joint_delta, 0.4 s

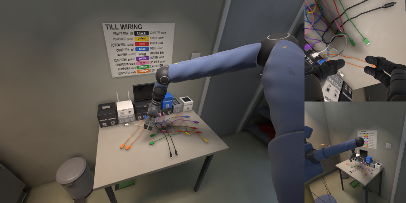R joints 113 44 -120 115 -58 7 10, 733 -194 935, 12 20 -97, -86 51 0, 52, tips 0 -39 164, 15 35 164, -15 35 164. Torso joints 663. Base. Head -17 32. Camera 142 -33 1500, 81 -24 -54, -29 -96 0

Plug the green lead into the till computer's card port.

R487492475456514548296482t500509495i500491496m500491496 B500500500
